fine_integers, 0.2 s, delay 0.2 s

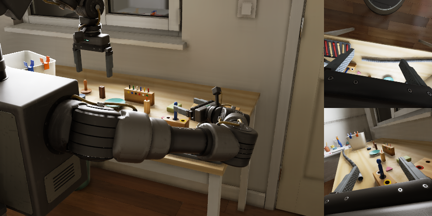R 718 -197 128, 37 93 -6, 93 -37 0, 97. L 457 26 312, 0 0 -100, 0 100 0, 110. Camera -483 -691 699, 82 41 -41, 44 -90 -1
71770,-19746,12771,-15373,-10357,-14475,9731,45668,2610,31157,9,-31401,-2,11000

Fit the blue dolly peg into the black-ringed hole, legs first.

70644,-22411,17428,-15397,-10349,-14452,10971,45657,2656,31162,11,-31408,1,11000
